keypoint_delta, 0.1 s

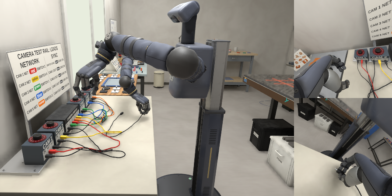R -19 503 1256, 1 100 6, 98 0 -19, 7, tips 15 37 123, 24 59 125, 6 59 124, -9 40 61, -21 40 55. L -226 243 798, -5 100 6, 81 0 59, 33, tips 15 -22 124, 23 -71 125, 6 -71 125, -10 -40 66, -22 -39 59. Base. Camera 544, 0 31 95, 100 -1 0

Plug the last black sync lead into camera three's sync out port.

R493457501505501497493500506t503521491i497489496m500489495r499500498l500500498 L500500500t500500501i500501500m500500500r500500500l500500499 B500500500
